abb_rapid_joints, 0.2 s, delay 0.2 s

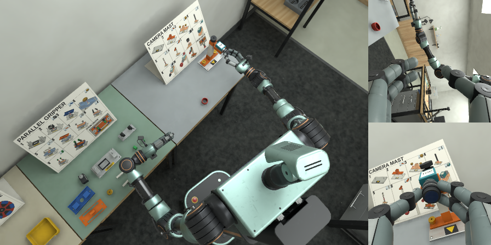R joints 8 30 63 -24 27 159, 657 -448 185, 99 14 1, 13 -94 -31, 20, tips 0 -18 145, 12 19 146, -12 18 146. L joints 5 17 90 107 -90 79, 443 106 255, 0 -100 0, -26 0 97, 35, tips 0 27 145, 12 -25 146, -12 -25 147. Torso joints 835. Base. Camera 146 295 1434, 25 -23 -94, -60 -80 3
T_ROB_R: MoveAbsJ [7.9,29.6,63.1,-23.6,26.7,159.2], vmax, fine, tool0;
T_ROB_R: g_MoveTo 19.9;
T_ROB_R: Set_thumb [0.0,-18.3,144.6];
T_ROB_R: Set_index [11.5,19.2,145.8];
T_ROB_R: Set_middle [-11.5,18.2,146.0];
T_ROB_L: MoveAbsJ [4.5,17.0,89.6,107.1,-90.1,79.2], vmax, fine, tool0;
T_ROB_L: g_MoveTo 34.8;
T_ROB_L: Set_thumb [0.0,26.5,145.1];
T_ROB_L: Set_index [11.5,-25.3,146.4];
T_ROB_L: Set_middle [-11.5,-25.5,146.7];
Set_torso [834.9];
Set_base [0.0,0.0,0.0];

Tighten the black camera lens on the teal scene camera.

T_ROB_R: MoveAbsJ [7.7,29.4,63.4,-22.5,26.1,136.1], vmax, fine, tool0;
T_ROB_R: g_MoveTo 25.8;
T_ROB_R: Set_thumb [0.0,-21.3,144.6];
T_ROB_R: Set_index [11.5,22.2,145.8];
T_ROB_R: Set_middle [-11.5,21.3,146.0];
T_ROB_L: g_MoveTo 35.0;
T_ROB_L: Set_thumb [0.0,26.6,145.0];
T_ROB_L: Set_index [11.5,-25.4,146.3];
T_ROB_L: Set_middle [-11.5,-26.0,146.7];
